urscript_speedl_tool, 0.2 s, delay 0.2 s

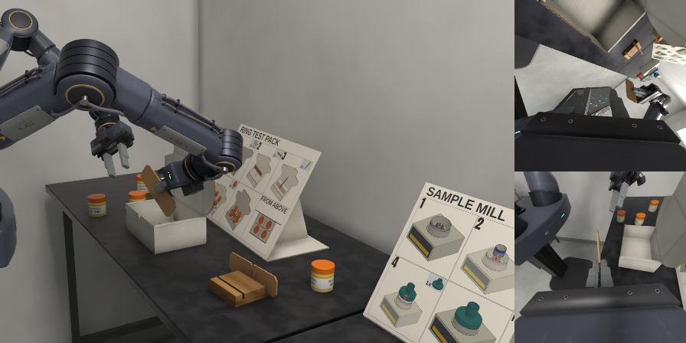R -204 370 1219, -66 52 55, 65 2 76, 2. L -352 386 1434, 33 58 -75, 80 -59 -11, 35. Base. Camera 587, 1 26 97, 100 -2 0

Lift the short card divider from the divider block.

speedl(in_tool([0.066, -0.008, 0.039, 0.05, 0.24, -0.07]), a=5) # right
rq_move(255) # right
speedl(in_tool([-0.034, 0.014, 0.078, -0.47, -0.38, -0.42]), a=5) # left
rq_move(174) # left
set_base([0.000, 0.000, 0.00])
